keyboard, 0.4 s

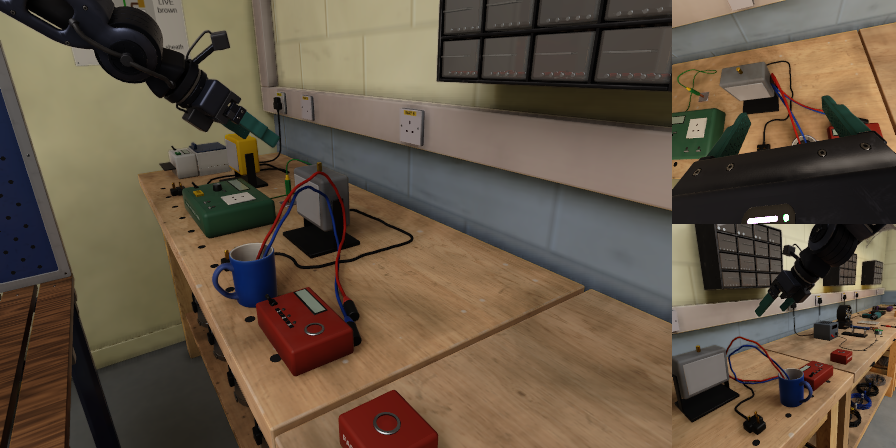R -143 121 732, 62 65 44, 58 0 -82, 100. Camera 1298, -2 37 93, 100 5 0

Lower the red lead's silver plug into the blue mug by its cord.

> a2 r5 s2
